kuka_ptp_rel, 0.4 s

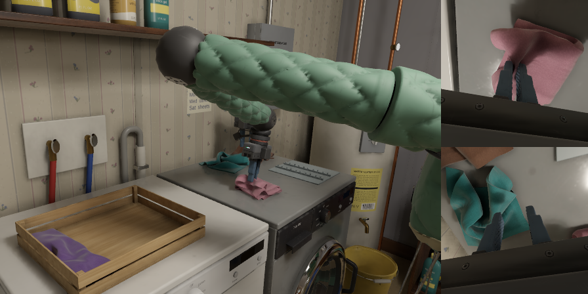R joints 95 36 -100 92 -87 82 -34, 850 -140 102, 0 0 -100, -100 -1 0, 35. L joints 104 29 -117 114 92 -78 83, 665 62 54, 0 20 -98, 1 -98 -20, 8. Torso joints 653. Base. Camera 36 944 449, 64 -72 -26, -74 -67 4

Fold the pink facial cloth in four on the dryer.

L: PTP_REL {A1 -1.82, A2 1.43, A3 0.99, A4 0.26, A5 -1.35, A6 3.66, A7 -0.27}
L: GRIP(6.2)
